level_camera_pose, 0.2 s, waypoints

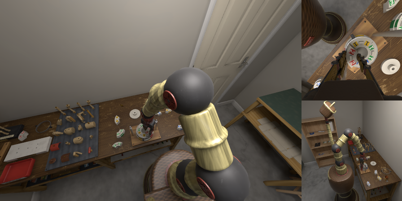R -18 828 341, -1 100 0, -86 -1 50, 39. Base. Head -13 52. Camera 1767, 0 79 61, 100 0 0
R496707335499600500414499550039 B500500500 E500500

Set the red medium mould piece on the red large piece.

R496707335500600500414500550049
